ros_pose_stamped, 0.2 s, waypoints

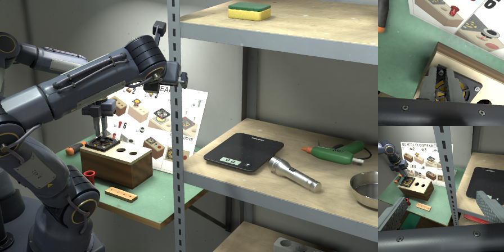R 299 -283 480, 72 48 -50, 51 -86 -9, 110. L 549 225 126, 0 0 -100, 46 -89 0, 14. Base. Camera -610 -1095 876, 72 57 -39, 62 -79 -2
right_pose: {position: {x: 0.2986, y: -0.2826, z: 0.4801}, orientation: {x: -0.840, y: -0.207, z: -0.471, w: 0.171}}
right_gripper: {position: 0.1100}
left_pose: {position: {x: 0.5493, y: 0.2250, z: 0.1263}, orientation: {x: -0.971, y: -0.239, z: 0.000, w: 0.001}}
left_gripper: {position: 0.0139}
base: {forward: 0.0000, left: 0.0000, turn_left: 0.000}

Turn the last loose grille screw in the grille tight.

right_pose: {position: {x: 0.2986, y: -0.2827, z: 0.4801}, orientation: {x: -0.840, y: -0.207, z: -0.472, w: 0.171}}
left_pose: {position: {x: 0.5466, y: 0.2245, z: 0.1346}, orientation: {x: -0.957, y: -0.289, z: -0.003, w: -0.002}}
base: {forward: 0.0001, left: 0.0000, turn_left: 0.000}
